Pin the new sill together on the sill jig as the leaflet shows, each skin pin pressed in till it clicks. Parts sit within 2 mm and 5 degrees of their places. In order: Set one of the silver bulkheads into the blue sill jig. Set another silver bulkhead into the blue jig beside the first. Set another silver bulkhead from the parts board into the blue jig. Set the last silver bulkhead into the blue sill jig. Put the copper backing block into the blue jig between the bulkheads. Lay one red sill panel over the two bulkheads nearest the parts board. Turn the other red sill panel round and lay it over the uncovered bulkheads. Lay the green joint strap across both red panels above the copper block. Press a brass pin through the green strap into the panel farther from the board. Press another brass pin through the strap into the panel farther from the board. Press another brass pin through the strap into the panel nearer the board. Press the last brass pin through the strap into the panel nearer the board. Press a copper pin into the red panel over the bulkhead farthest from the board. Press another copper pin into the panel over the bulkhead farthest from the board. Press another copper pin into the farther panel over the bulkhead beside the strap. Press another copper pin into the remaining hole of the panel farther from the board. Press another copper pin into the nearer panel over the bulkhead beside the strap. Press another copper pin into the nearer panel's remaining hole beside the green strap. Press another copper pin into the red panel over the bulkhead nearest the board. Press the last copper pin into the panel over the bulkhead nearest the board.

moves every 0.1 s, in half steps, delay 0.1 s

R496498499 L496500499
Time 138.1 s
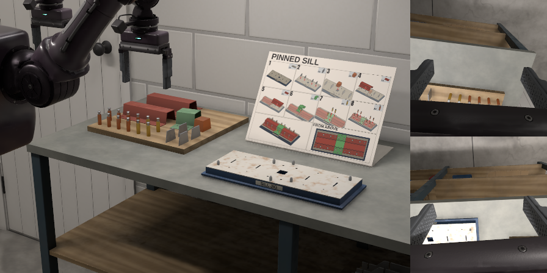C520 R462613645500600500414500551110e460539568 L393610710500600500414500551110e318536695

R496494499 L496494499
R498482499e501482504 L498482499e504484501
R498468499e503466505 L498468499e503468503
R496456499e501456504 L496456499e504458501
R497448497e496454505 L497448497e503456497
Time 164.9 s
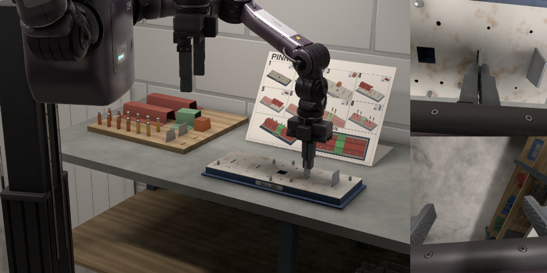C520 R492587552500600500517500598110e419513526 L565676667500600500584500445002e516574712

hold
hold
L498502499
L498504499
L496508501
L497510501
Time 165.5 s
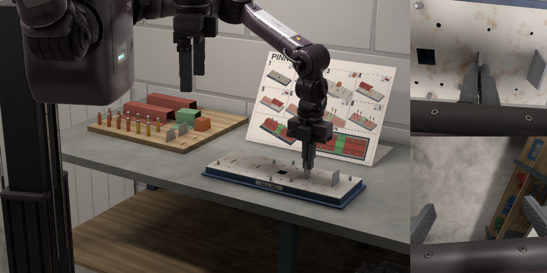C520 R492587552500600500517500598110e419513526 L565677667500600500584500445002e516574712

L497512501
L497512501
L497512501
L497508501
L497504501
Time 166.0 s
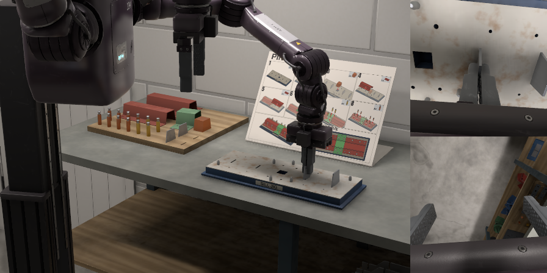C520 R492587552500600500517500598110e419513526 L565681667500600500584500445002e516576711

hold
hold
L497500501500500500524
hold
hold
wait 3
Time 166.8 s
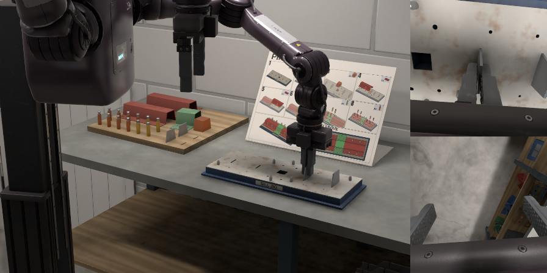C520 R492587552500600500517500598110e419513526 L565681667500600500584500445019e516576711

hold
hold
hold
hold
hold
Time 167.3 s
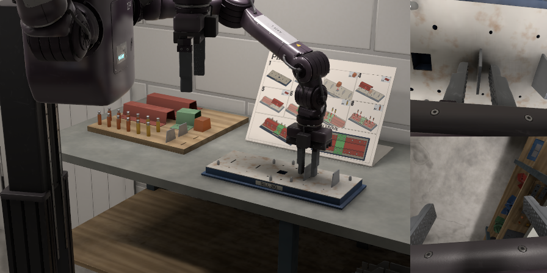C520 R492587552500600500517500598110e419513526 L565681667500600500584500445026e516576711

hold
L499476502
L497452503
L489436509
L477434520
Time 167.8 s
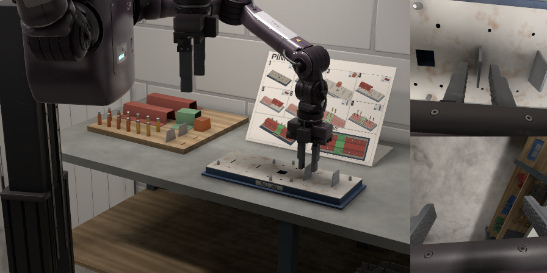C520 R492587552500600500517500598110e419513526 L565674668500600500584500445026e515572715

L456444538
Re508500502 L435460557e464474572
L423478567
L420490571
L420498571
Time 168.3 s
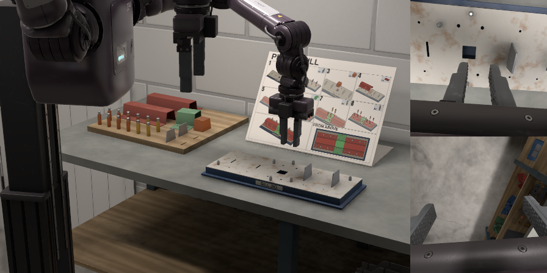C520 R492587552500600500518500598110e419513527 L549663681501600500584499445026e502567736

L420502571
L420506571502502501500
L418506570
L419504568
L418504570
